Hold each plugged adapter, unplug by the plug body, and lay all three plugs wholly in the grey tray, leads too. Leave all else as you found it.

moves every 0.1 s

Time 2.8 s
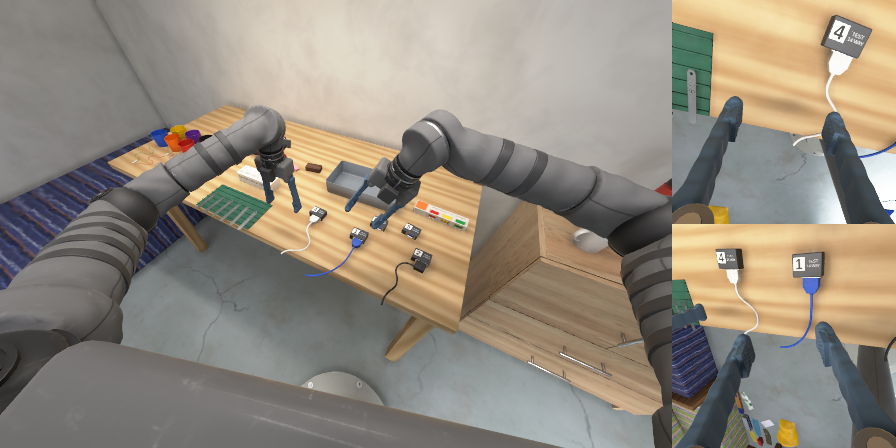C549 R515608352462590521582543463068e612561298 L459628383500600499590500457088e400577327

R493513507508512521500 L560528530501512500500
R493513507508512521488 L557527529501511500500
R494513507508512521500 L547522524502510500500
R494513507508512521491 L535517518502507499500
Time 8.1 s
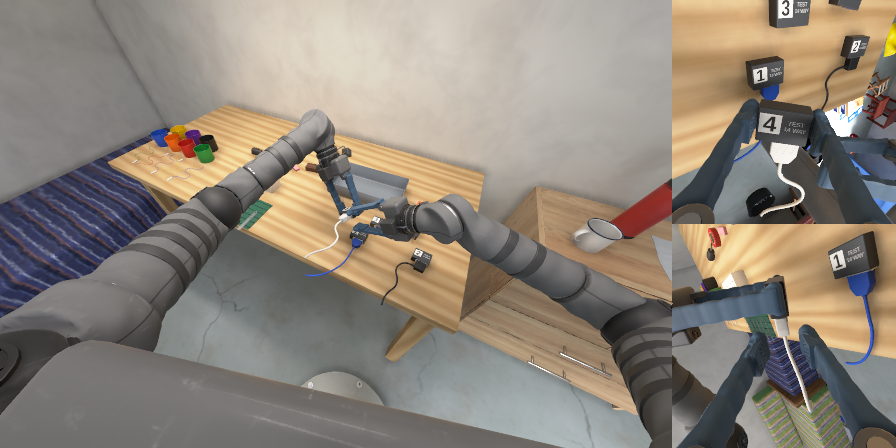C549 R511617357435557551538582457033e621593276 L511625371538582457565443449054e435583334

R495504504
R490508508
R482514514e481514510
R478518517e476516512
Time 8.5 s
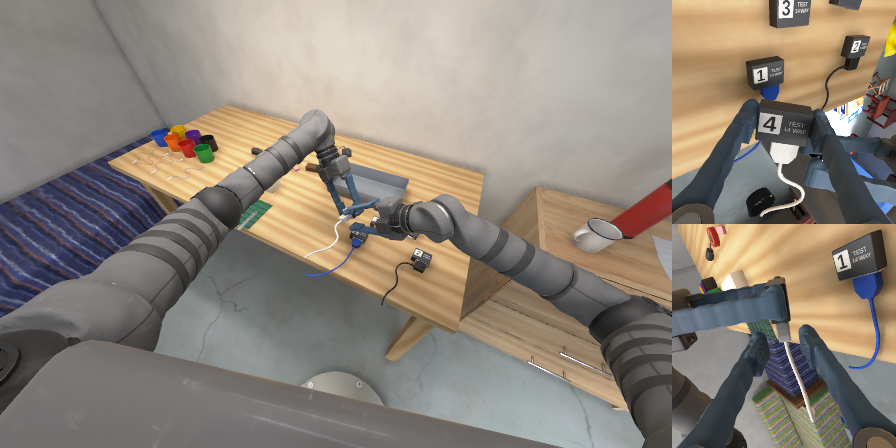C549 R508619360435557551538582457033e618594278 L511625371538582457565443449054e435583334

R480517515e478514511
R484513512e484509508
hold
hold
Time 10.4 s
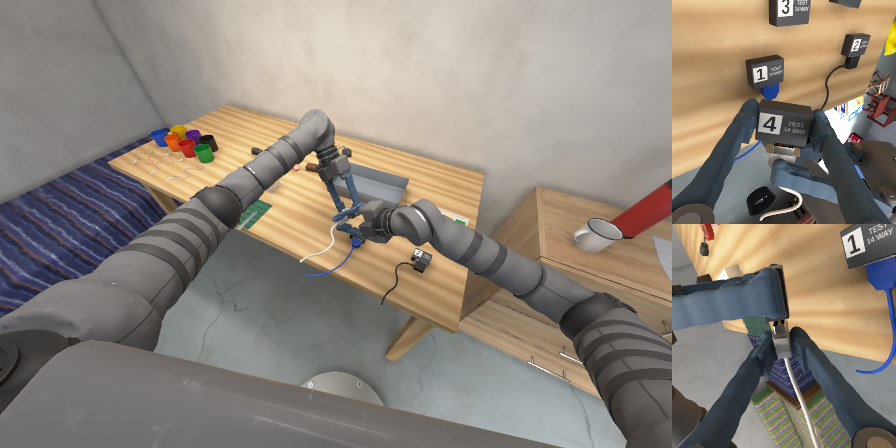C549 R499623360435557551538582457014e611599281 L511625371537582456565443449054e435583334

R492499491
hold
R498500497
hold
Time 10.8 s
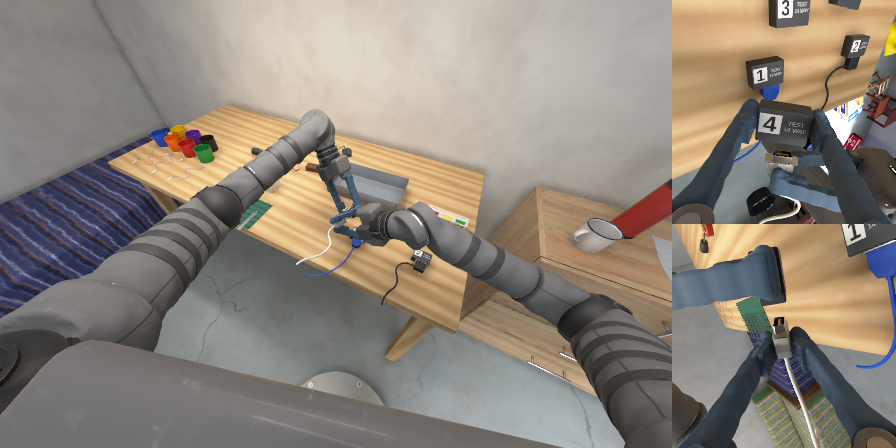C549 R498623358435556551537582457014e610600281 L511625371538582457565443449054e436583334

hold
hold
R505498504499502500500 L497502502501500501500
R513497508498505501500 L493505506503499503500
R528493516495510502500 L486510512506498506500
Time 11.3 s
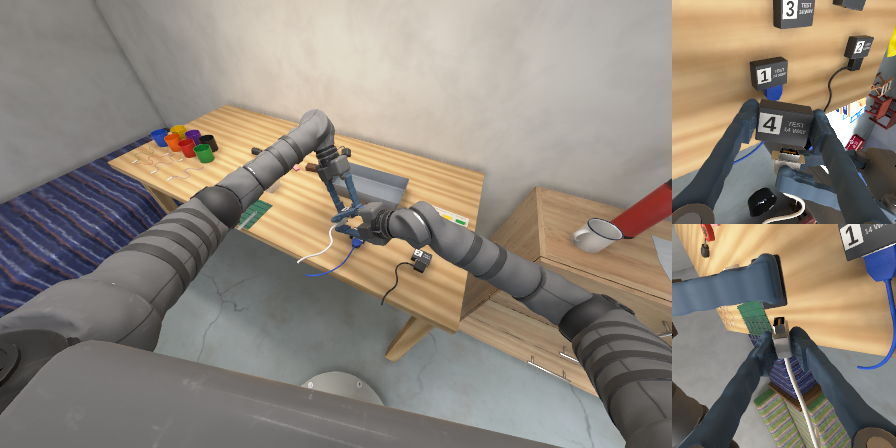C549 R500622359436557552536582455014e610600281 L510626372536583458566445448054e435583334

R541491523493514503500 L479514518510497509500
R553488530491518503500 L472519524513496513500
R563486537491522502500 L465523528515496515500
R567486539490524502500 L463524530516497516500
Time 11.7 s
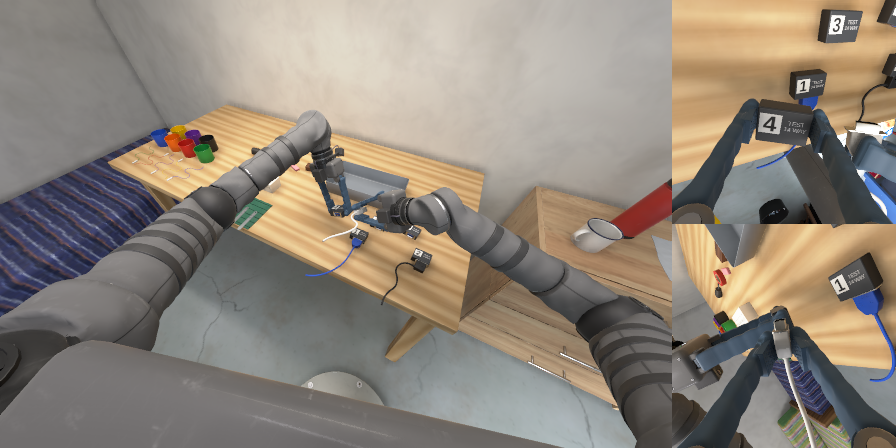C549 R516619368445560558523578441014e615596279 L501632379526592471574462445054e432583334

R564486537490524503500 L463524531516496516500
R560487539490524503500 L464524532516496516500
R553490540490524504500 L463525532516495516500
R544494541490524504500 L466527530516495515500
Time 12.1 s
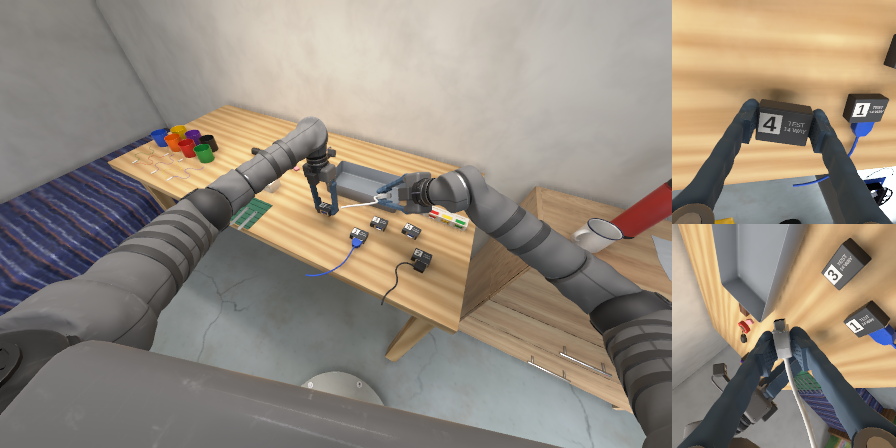C549 R535615381458565563503571429014e619591280 L489640390510599489582485444054e430583333

R536498542490524504500 L470528526514496514500
R527501544490524503500 L479528518510498510500
R521504545489524503500 L488526510
R515506546489523503500 L495521504503499502500
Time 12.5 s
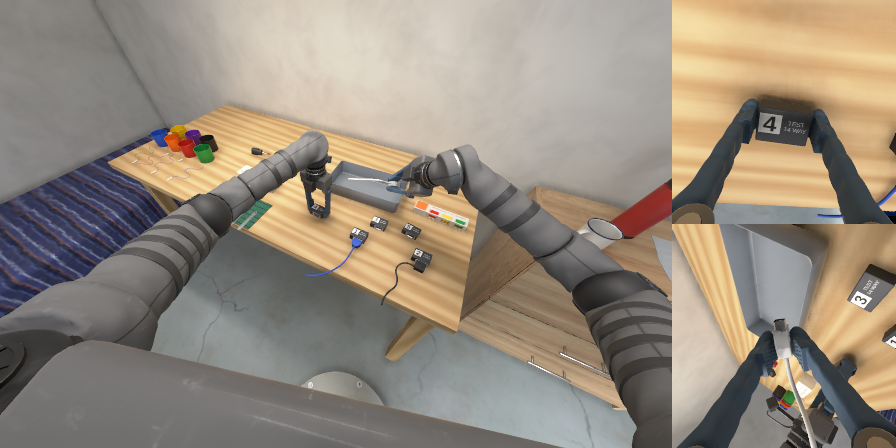C549 R544616395472571564481561423014e613588287 L483649395500600499584500445054e429586332

R512509546489523503500e468480535 L499514502
R510515547490523501500e465473538
R510521547490523499500e462467539 L501503500
R510531542491519494500e458467536
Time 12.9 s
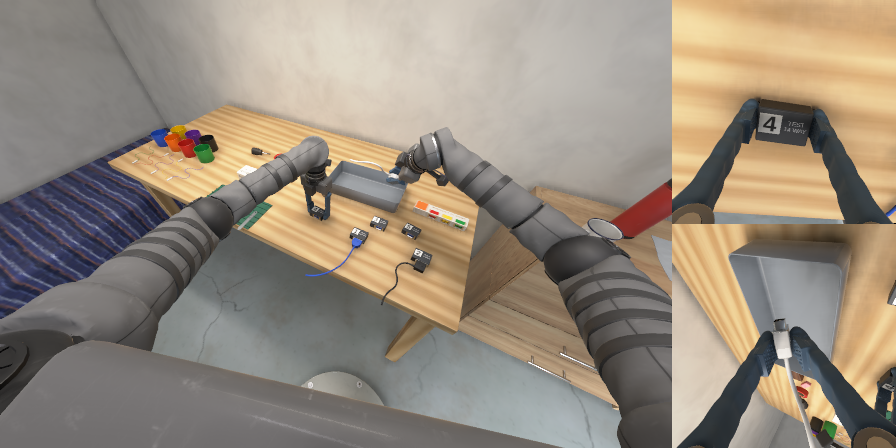C549 R548621410486579560460551424014e603581299 L483652396500600500584500446054e430588331

R509539535492514491500e455471533
R508545526493508487500e455477527
R508548520494504485500e453486522 L500500500
R507547515494501485500e452492518
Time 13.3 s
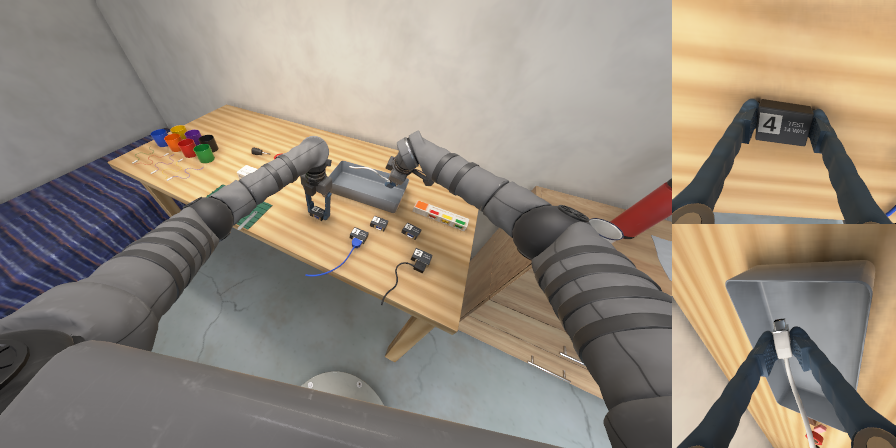C549 R551635418503584554459550424014e589573308 L483652396500600500584500446054e430588331

R506544513495500486500e450498515
R504535510496500489500
R503524507498500492522 L500500500500500500520
R501514504499500495500
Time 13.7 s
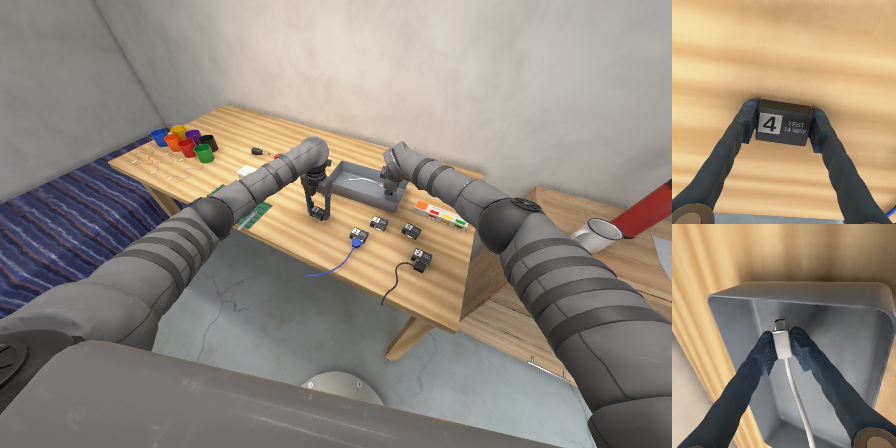C549 R552646421513586550465551421014e574573312 L483652396500600500584500446054e430588331

hold
hold
hold
hold
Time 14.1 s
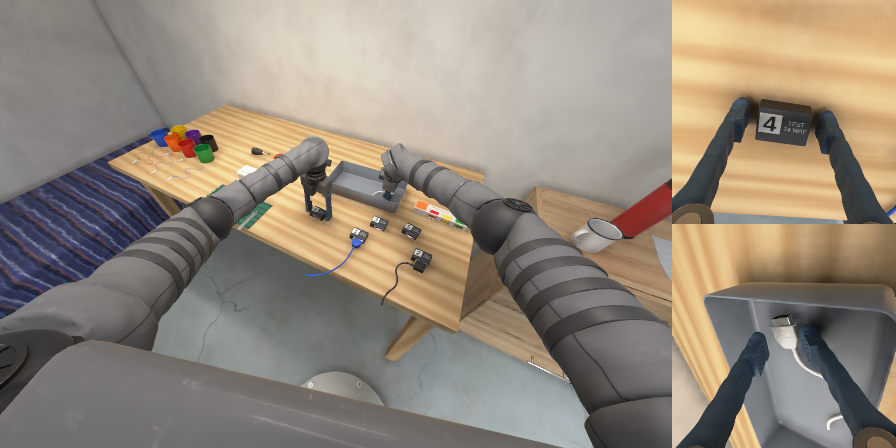C549 R552647422514586550466551421036e571573313 L483652396500600500584500446074e430588331

hold
hold
R500495497498500500500
R499487493496500501504
R497472487493499502500
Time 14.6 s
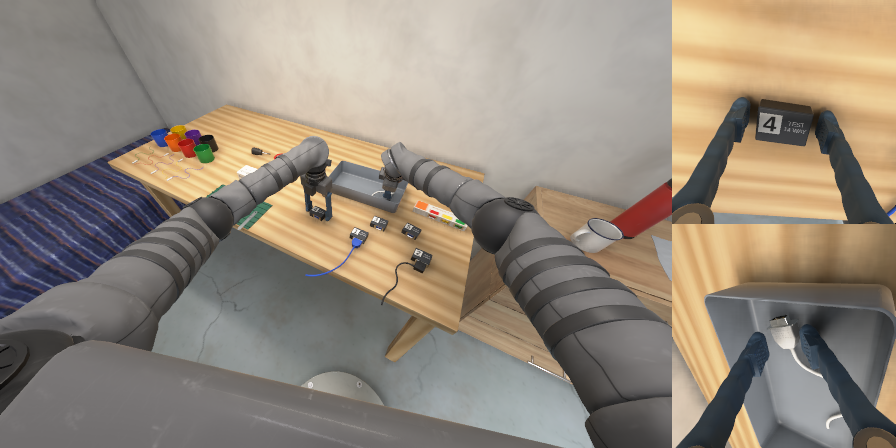C549 R552646421514586549466550420036e572572313 L483652396500600500584500446074e430588331

R496459482490499502500 L500499500
R494447477488498503500 L500495500
R494441474488497504500 L500488499500500500506
R494448468494493505500 L502476498
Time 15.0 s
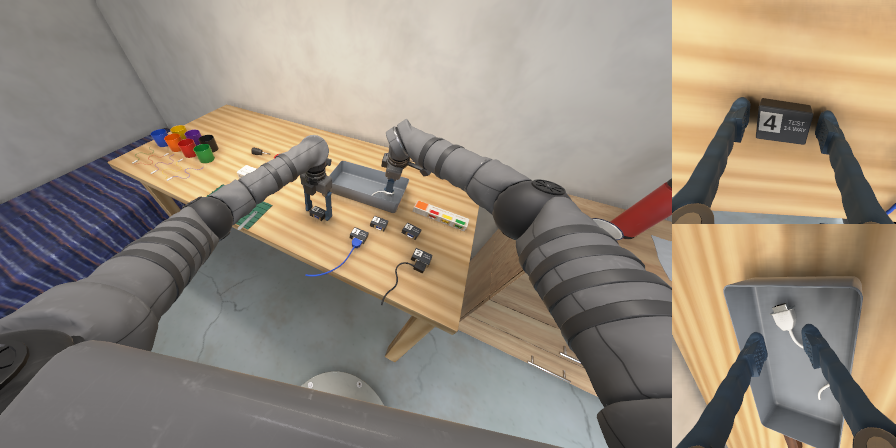C549 R550631415510591539466541415040e578562314 L483651396500600500584500446074e429587331

R495461462501488506500 L505467496
R496476457507484506500 L517467488
R496485455511482507500 L531476477500499500500e508495503
R495490455513481507500e569517460 L544487467499498500500e515501501
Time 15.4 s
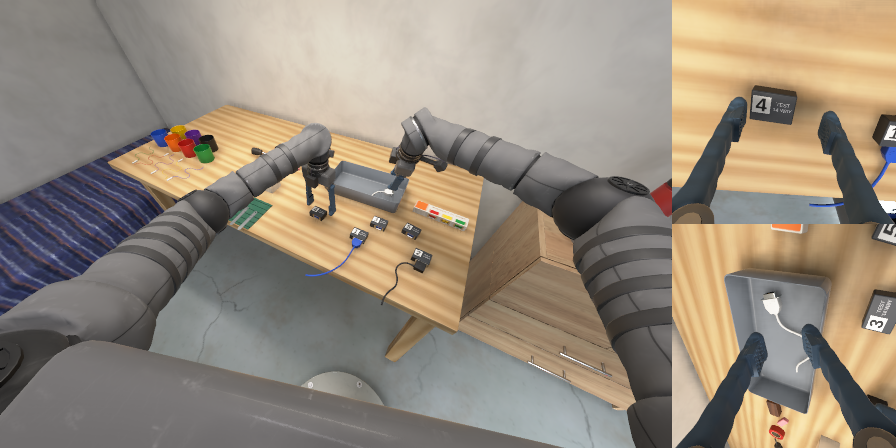C549 R549621403499590544476543413040e599559307 L487641392500600501584500446080e429584333

R495492455514481507497 L551494462499497500500e520504501
R495492455515481507500 L554497460499497500500e524503501
R495492455515480507500 L554498460499497500500
R495493455515480507500 L552499462499497500500
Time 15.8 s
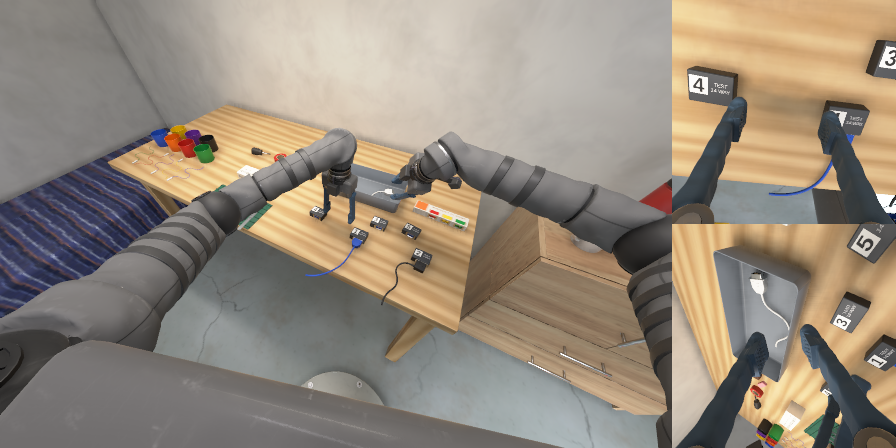C549 R547618388483581556491556417037e618565293 L503639380500600500586500449080e435585333

R495492455516480507500 L547499466499497500500
R495493455516480507500 L537500473
R495492455516481507500 L527499480
R495492455515481507500 L515500489500499500500
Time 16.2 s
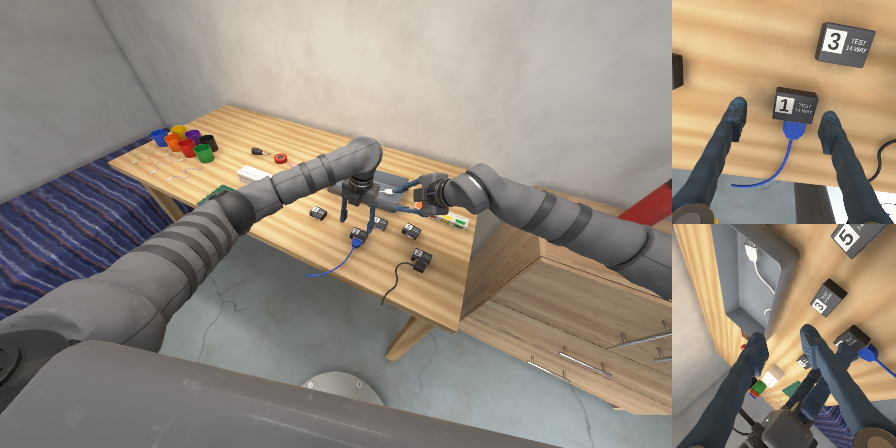C549 R546616374465568564503569428037e631570277 L516639370500600500587500451080e443585333

R495492455515481507500 L507500494
R496492455515480507500
R495492455516480506497
R496493456515481506500 L500500500
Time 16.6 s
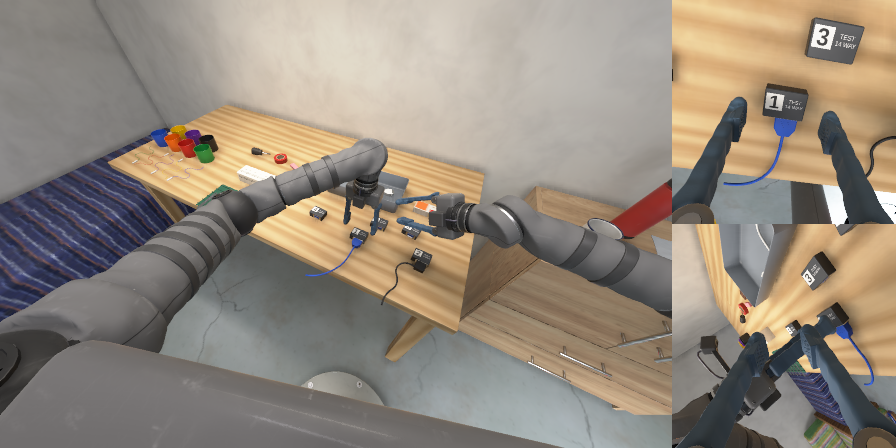C549 R544613360447554565512581442037e639572260 L518639369500600500588500452080e444585333

R495494459514483506500
R497495467511486505500
R498496476508490504500
R499497486
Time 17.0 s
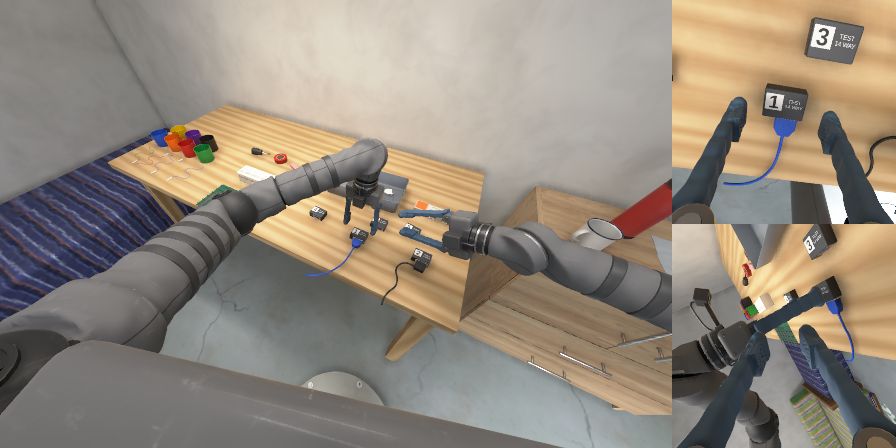C549 R543611348434542562516589456034e644570249 L518639369500600500588500452080e444585333

R499499493502497502500
hold
R499500500500499500500
hold
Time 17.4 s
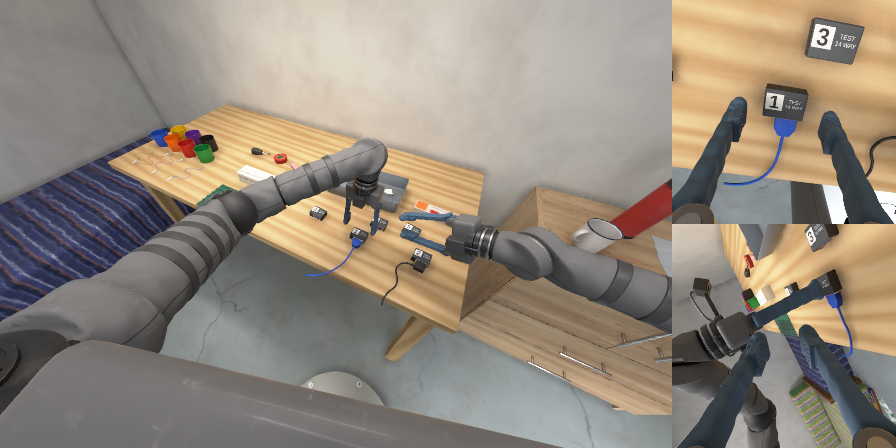C549 R543611347432540561516590458034e644569248 L518639369500600500588500452080e444585333

hold
hold
L501507500
L502516501
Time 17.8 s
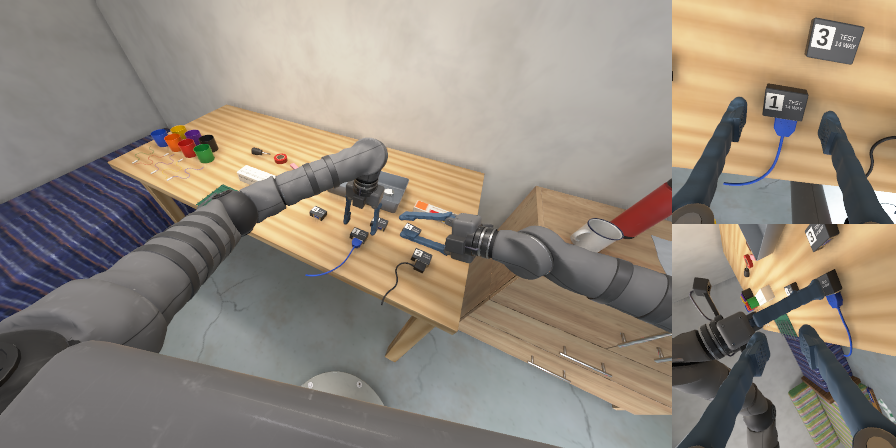C549 R543611347432541561516589458034e644569248 L518639369500600500588500452080e444585333

L502527501
L502533501
L501530501
L501524500e503516492
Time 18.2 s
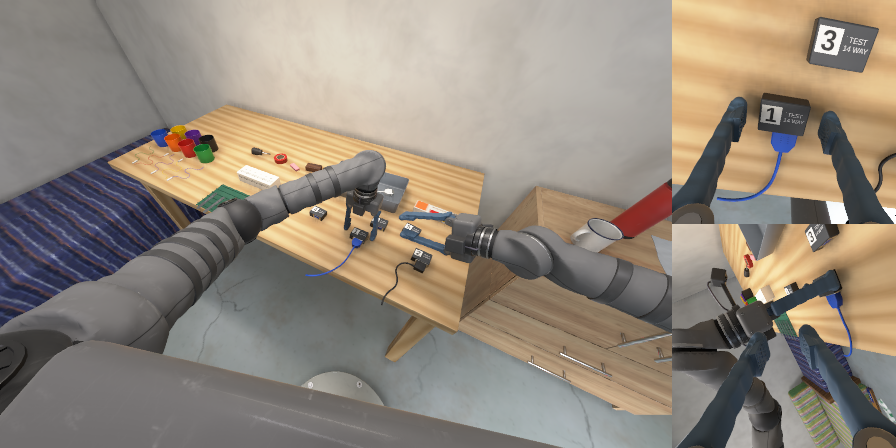C549 R543611347432541561516589458034e644569248 L519649369500600499588500452080e446590331

L500513500
L500507500
hold
L500500500500500500460
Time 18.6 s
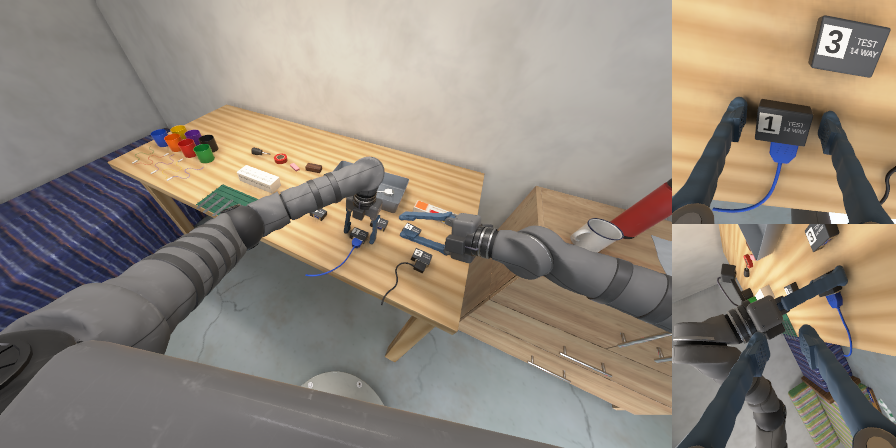C549 R543611347432541561516589458034e644569248 L519652369500600500588500452080e446592329

L500500500500500500460
L500500500500500500460
hold
hold
L500500500500500500460
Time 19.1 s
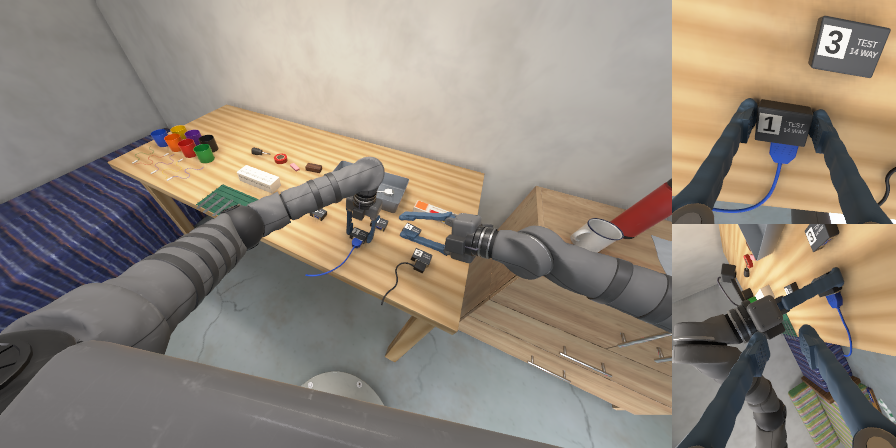C549 R543611347432541561516589458034e644569248 L519652369500600500588500452054e446592329

L500500500500500500490
L500500500500500500490
L500499500500500500490
L500494500
L501486499499500499500
L505472498497500498500
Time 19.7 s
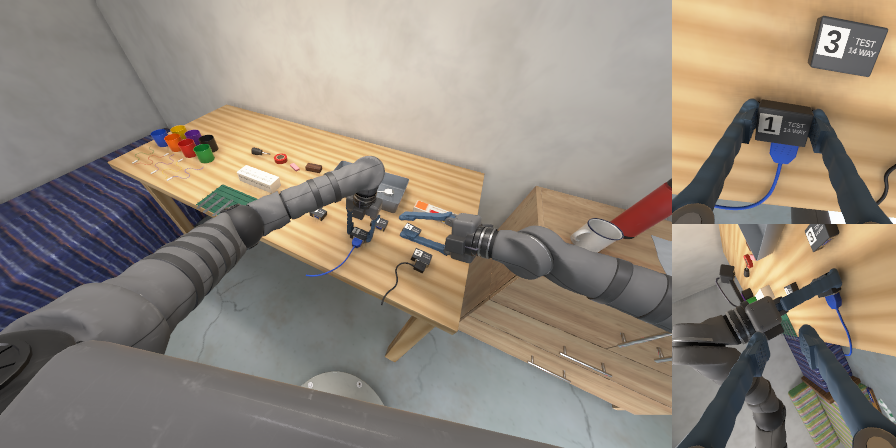C549 R543611347432541561516589458034e644569248 L519651369500600500588500452054e446592330

L510460497494500497500
L520453494489500496500
L528453491483501494500
L535456489479501493500
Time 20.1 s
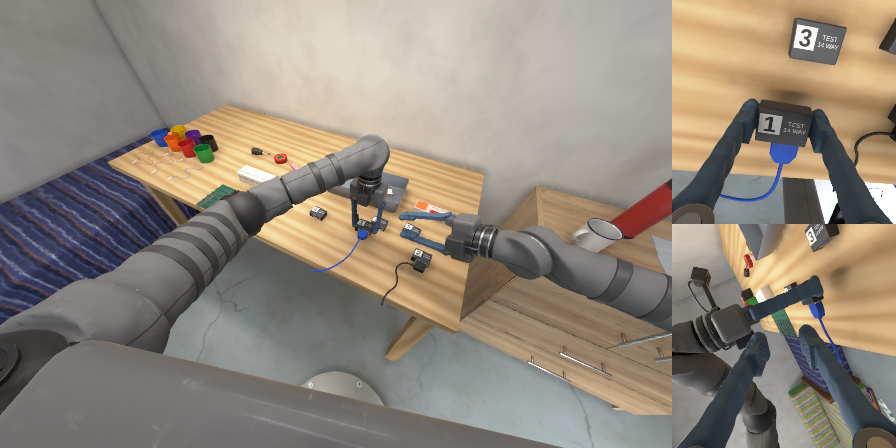C549 R543611347432541561516589458034e644569248 L524637368504599490587491452054e449584333

L537458488478501492500
L537461488479500492500
L533465489481500492500
L526474492486500494500
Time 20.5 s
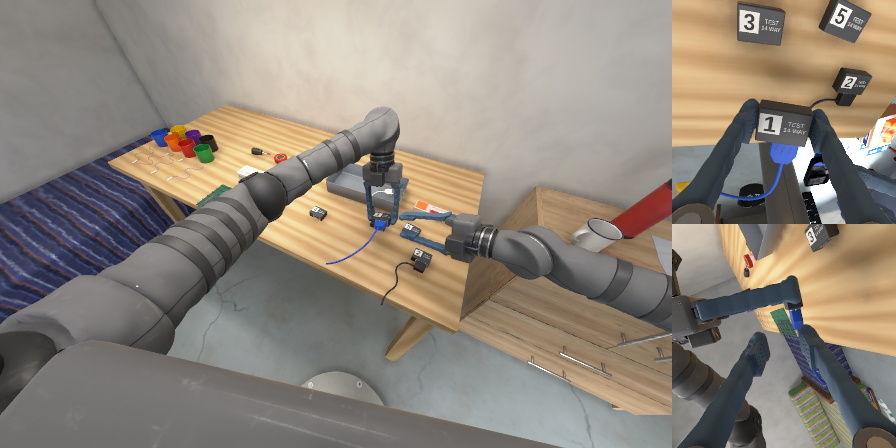C549 R543611347432541561516589458034e644569248 L535625364512593467586473456054e463573334

L518482494490500495500
L510489497
hold
hold
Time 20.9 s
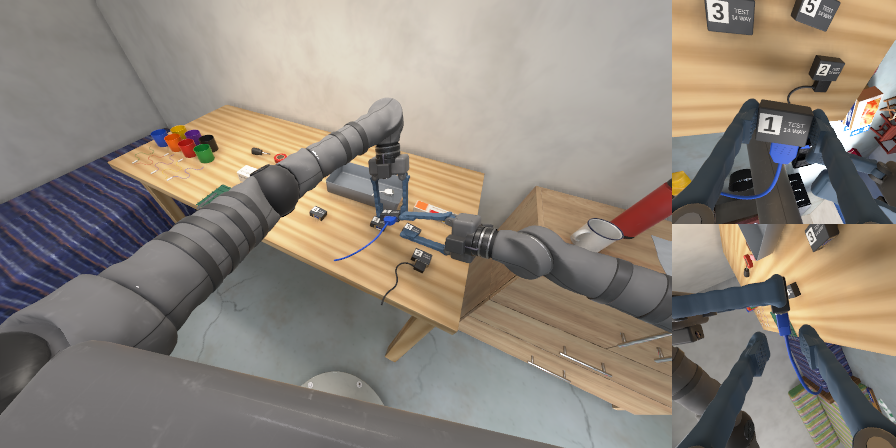C549 R543611347432541561516589458034e644569248 L540620362516590459584466459054e468569333

hold
hold
R495503504
R490506509
R482511515 L500500500
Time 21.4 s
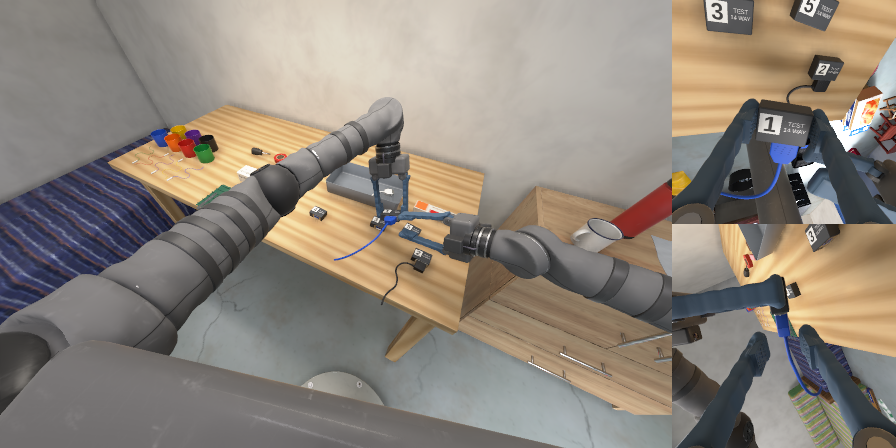C549 R541612348432541561516589458034e644570250 L540620362516590459584466459054e468569333

R478513520
R478513518
R484509514
R491506508 L500500500499500500500
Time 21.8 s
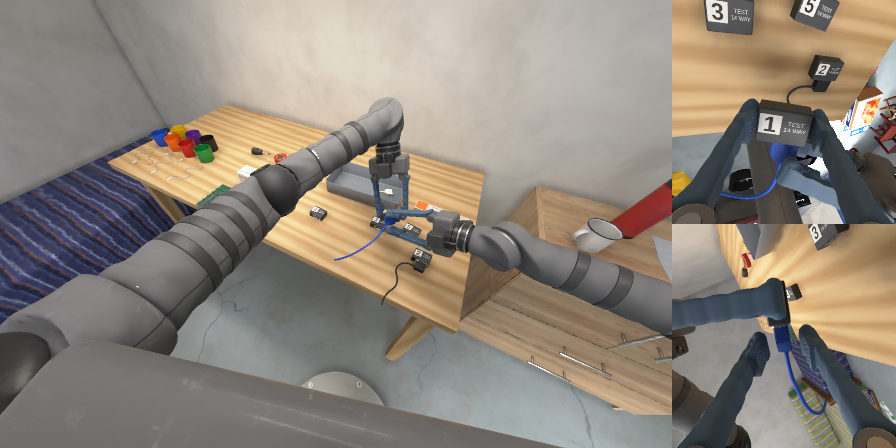C549 R535615353432541560516589458034e640576257 L540620362516590459584466459054e468569333

hold
hold
R500500500501500500466
hold
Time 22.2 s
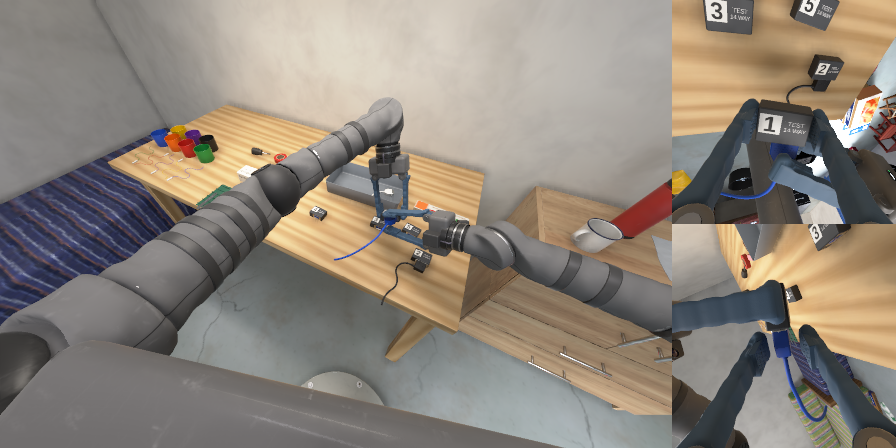C549 R534616354432541561516589458034e639577258 L540620362516589458584465459054e469569333

hold
R500499500
hold
hold
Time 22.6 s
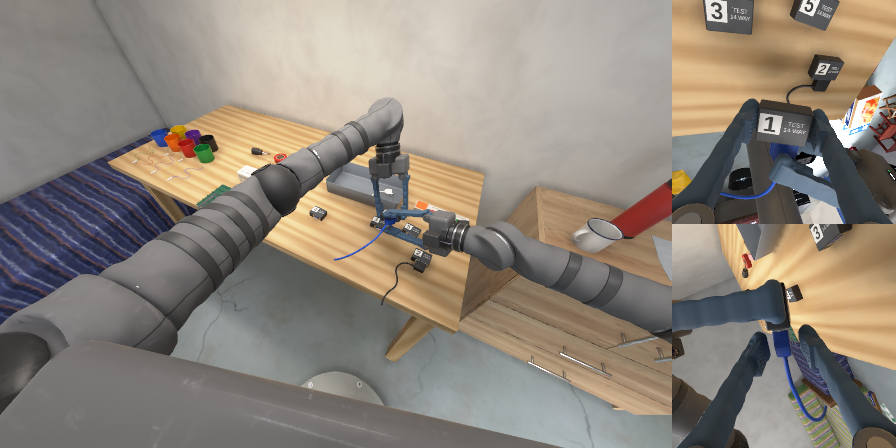C549 R534616354432540561516590459027e639578258 L540620362516589458584465459054e469569333

R500500500
hold
hold
R499500498
R497499496
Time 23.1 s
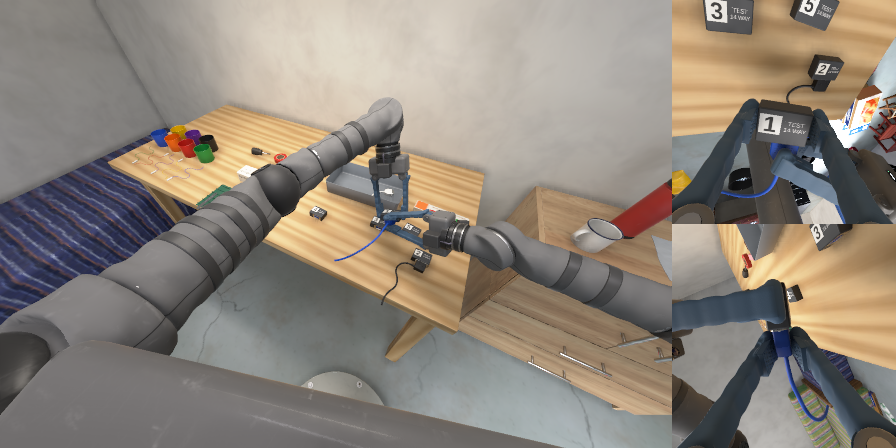C549 R534616354432540561516590459014e639578258 L540620362516589458584465459054e469569333

R495497492e501501498
R493496488
R490495485
R489495484
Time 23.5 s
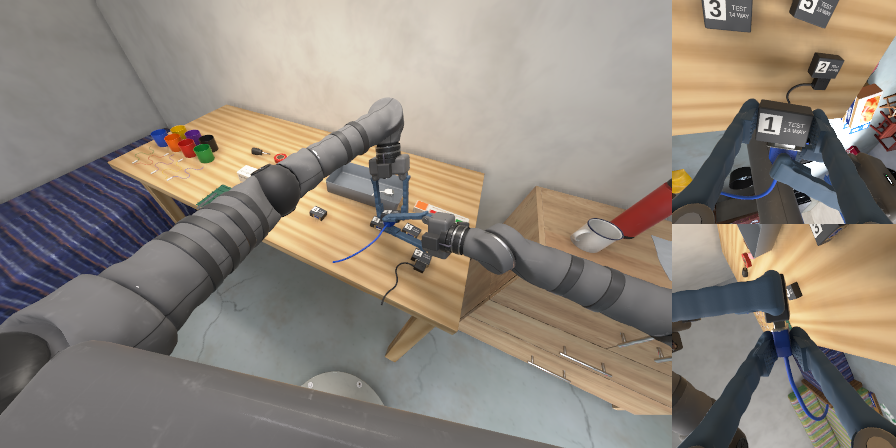C549 R532615351432540561516590459014e639578257 L540620362516589458584465459054e469569333

R490495486
R495497491
hold
hold
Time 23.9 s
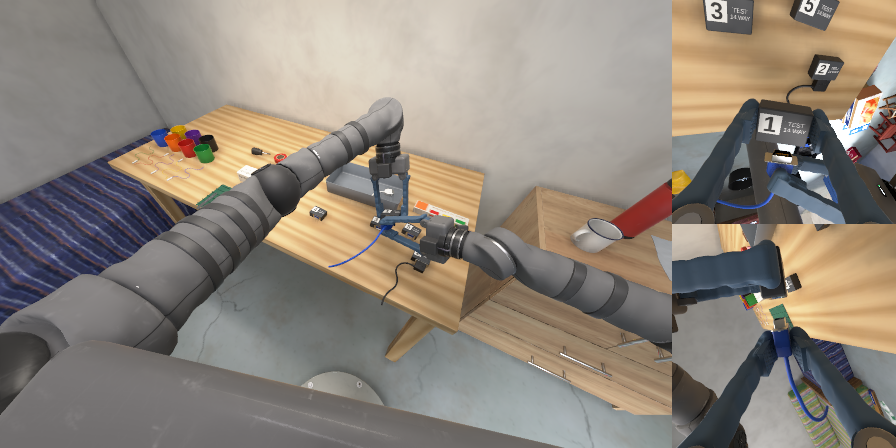C549 R530614348432540561516590459014e639580256 L540620362516589458584465459054e469569333

hold
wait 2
R504497495
R511494491
R524487485499501500500
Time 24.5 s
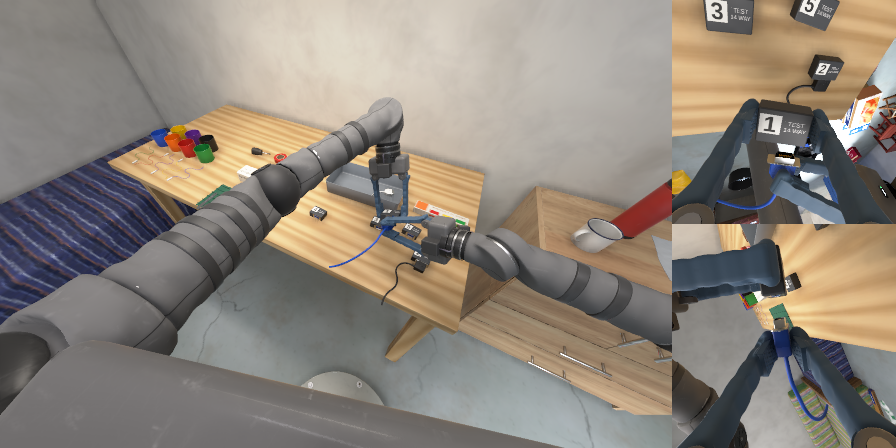C549 R531613347432540561516590459014e640579254 L540620362516589458584465459054e469569333

R536480486497503501500 L501500500
R547476500494507501500 L503501505
R553474518491510501500 L503503509501500501500
R555474534489513501500 L492506514504500502500
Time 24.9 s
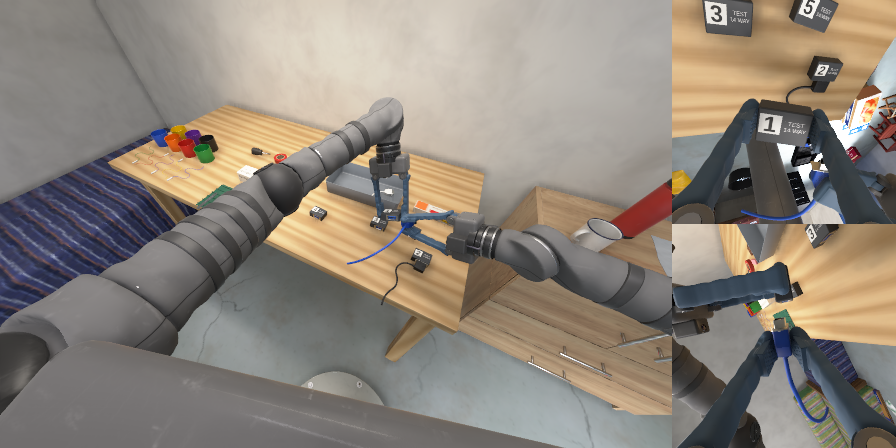C549 R544607346435543563513588454014e645569246 L541620364516589458584465459054e471568332

R556474542488514501500 L476508516507500503500
R553475546487516501500e500479513 L456508516510499504500
R550478551486517500500 L443509514512499504500
R540483557485518500500 L439514511514500505500e431526507
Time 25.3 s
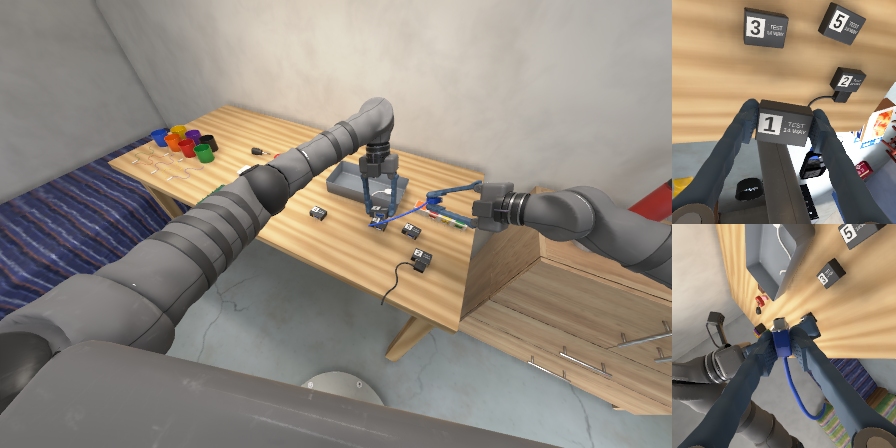C549 R562599360445551566503580440014e645562249 L530623369513594467586473456054e460571335

R527489563484519500500 L443522508516500506500e438528501
R509497567484519501500 L463535503518500508500e459532494
R492505568485519500500 L484546500519500509500e480535489
R477512566486518500500 L502553496518500508500
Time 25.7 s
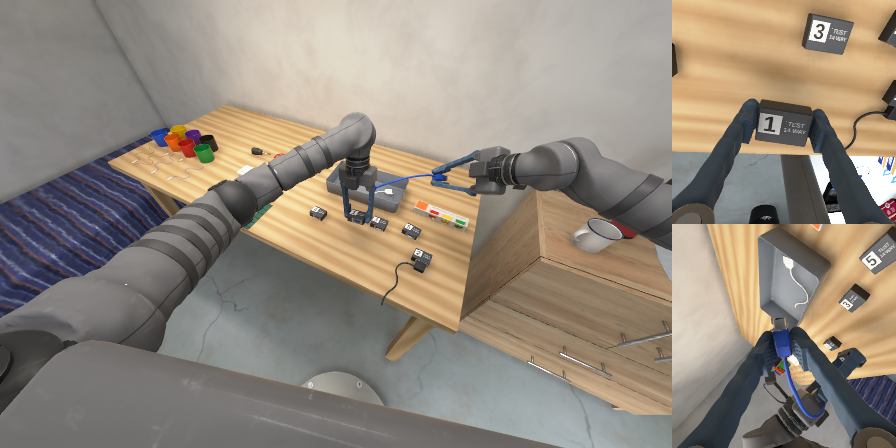C549 R568597380457563565489568428014e639559266 L516632370506599486587488453054e444581334

R467517563487517500500 L510553496516500506500
R460520560488516500500 L510546497511500504500
R458521558489515499500 L507536498
R460526554490514498500 L503524499
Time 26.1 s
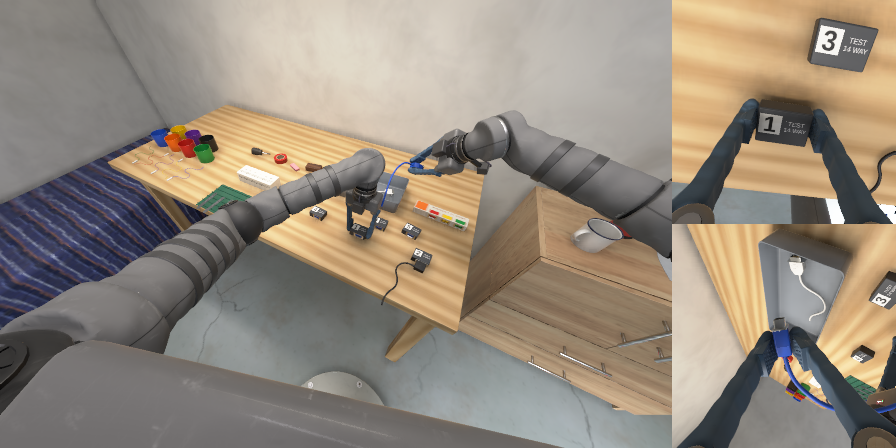C549 R557603400468572562476557421014e623559289 L519648369500600499588500452054e446591330

R464531550491512497500 L500516499
R472539541493509496500 L500508500
R481545533495507495500
R488550525497504494500
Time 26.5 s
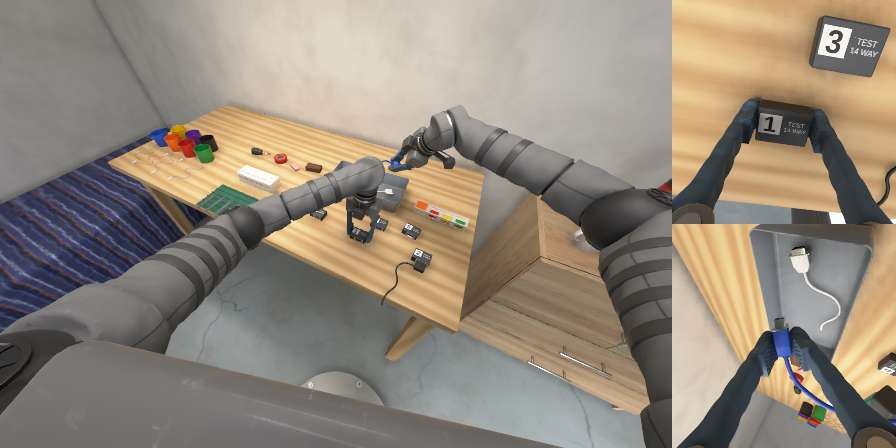C549 R547613415477579557469550419014e603560304 L519652369500600500588500452054e446593329

R493553519499502493500
R496553516499501493500
R497553515499500493500
R497551514499500493500
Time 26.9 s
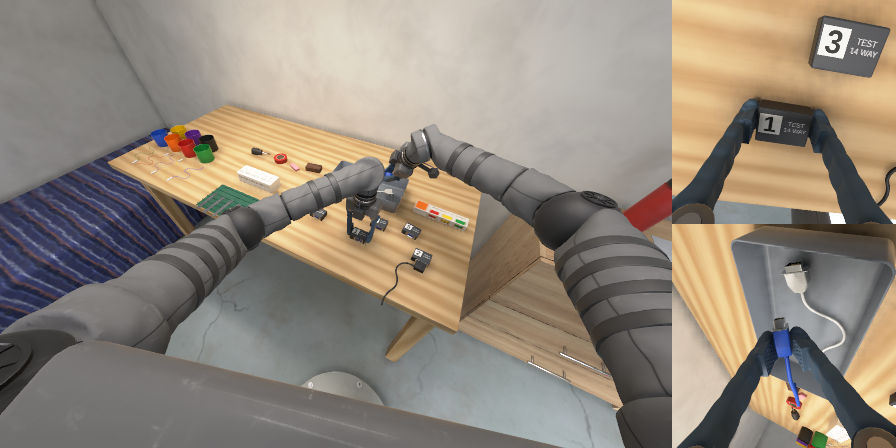C549 R546629421483581556471550418014e591566309 L519652369500600500588500452054e446593329

R497547512499500493500
R498537509
R498526506500500496522 L500500500500500500520
R499515504
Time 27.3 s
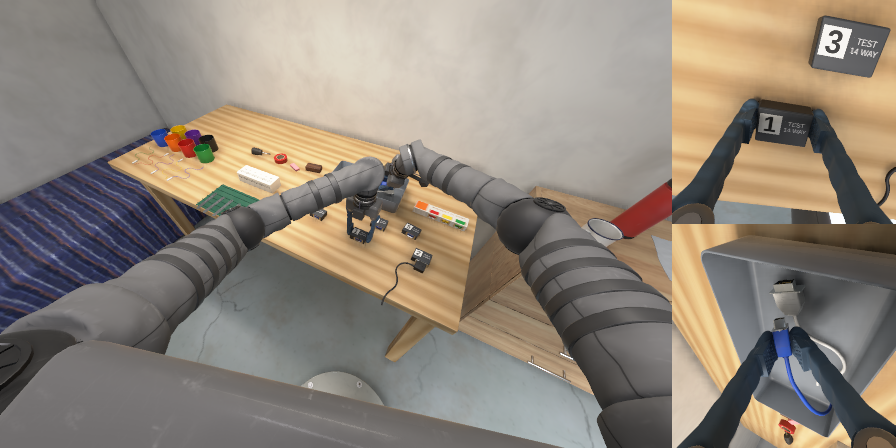C549 R545642424488583555474550418014e581572311 L519652369500600500588500452054e446593329

hold
hold
hold
hold
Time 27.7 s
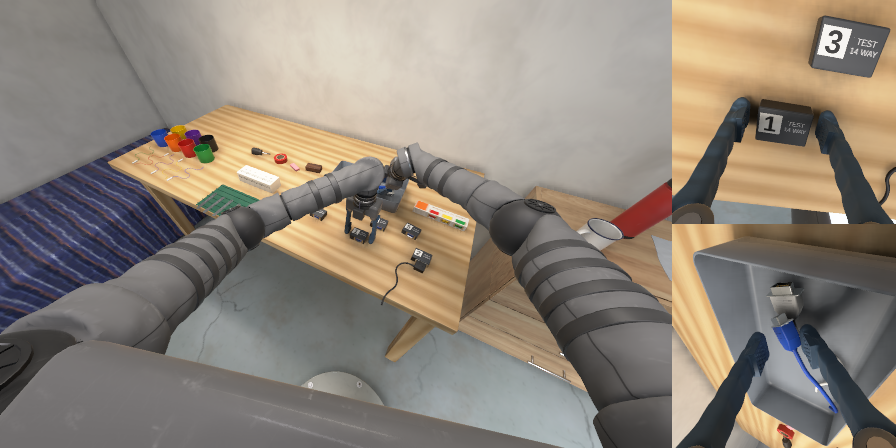C549 R545644424489583555475551418036e579573311 L519652369500600500588500452074e446593329

hold
hold
R501494497498500499500 L500494500500500500503
R502487494496500499504 L500486500501500499504
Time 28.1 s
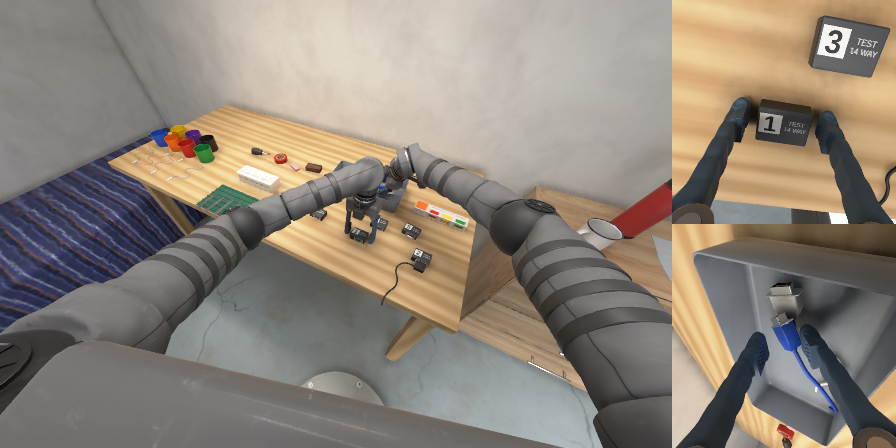C549 R545644424489583555475551418036e579572312 L519652369500600500588500452074e446593329

R503472488493500498500 L500472499502499498500
R504460482490500497505 L501461497503497496500
R505447476487499496500 L503461494505494492496
R506444471486497496509 L506468490507491488491
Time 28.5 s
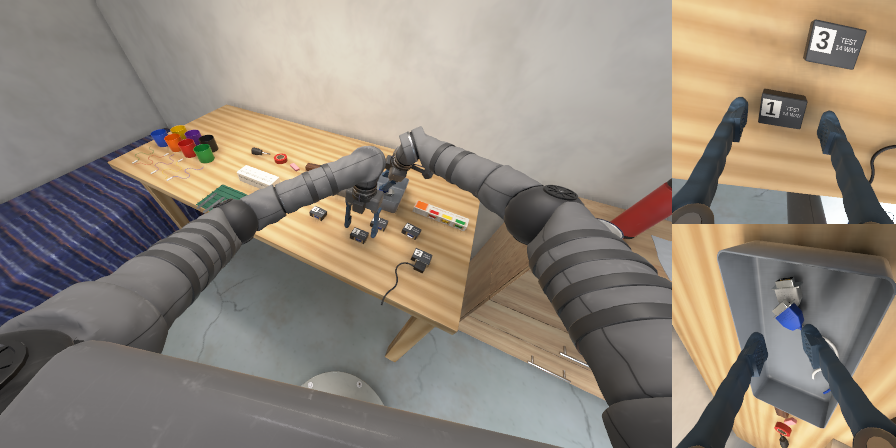C549 R546633420491588547476544414041e583564312 L519641369504600504589498454078e442589331

R509456464486491495500 L507478488509488485500e469514493
R511474457488485494504 L508482488510487483486
R513493453490480494500 L508484488511487482500
R513505452492477494505 L508484488511487482495
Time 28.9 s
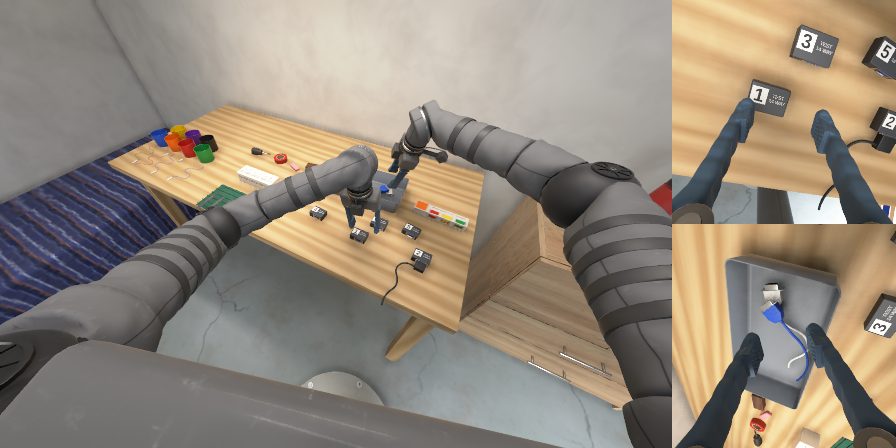C549 R549622407492593535490534406049e592554310 L522635365520597516593487466064e433594329

R513511452492476494500 L508484488511488482500
R513514453493476494504 L508484487511488483495
R513514453493476494500 L508484488511487483500
R513514452493476494505 L507484487511487483495
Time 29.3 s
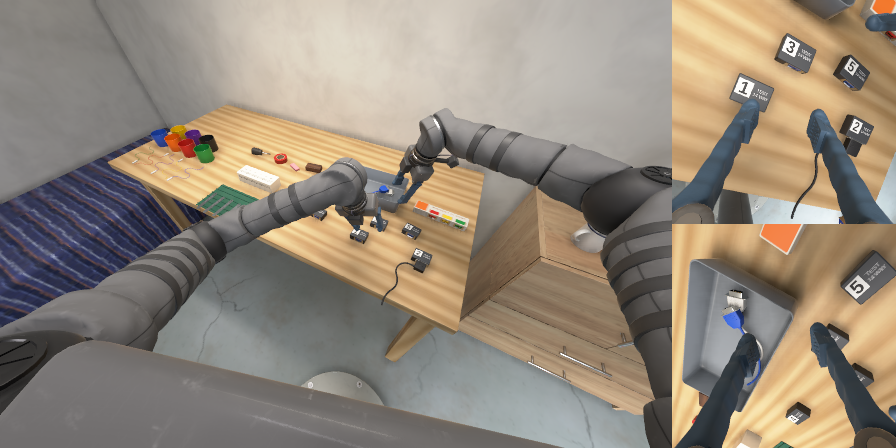C549 R553626393491596526517527405058e603552305 L524629361534589531593472476054e425600324

R513514453493476494500 L507484488511487482500
R514514453493476494504 L507484488512487482495
R514514453493476495500 L507484488512487482500
R514514453493476495504 L508484487512487482495
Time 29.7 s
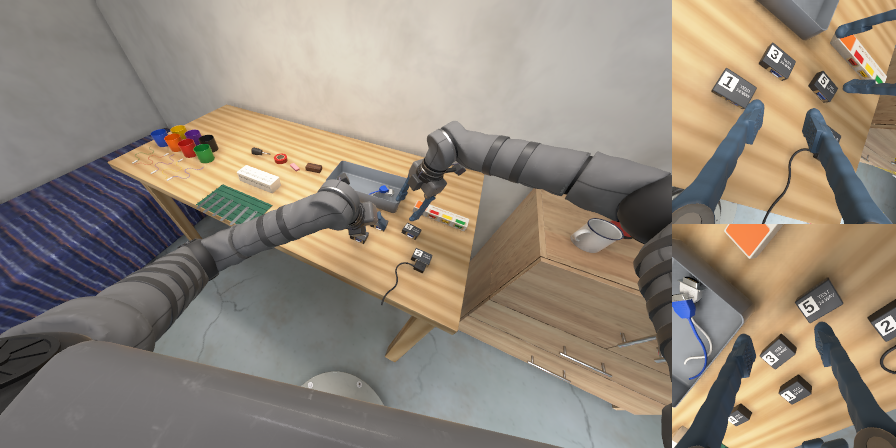C549 R557630378492598517543519412067e611551300 L526624357545576547589457485044e421608317

R513514453494476495500 L507483487511487482500
R513514453494476494505 L507483487511488483496
R514513454494476494500 L506484488511488483500
R514513454493476494503 L505485489510489485500
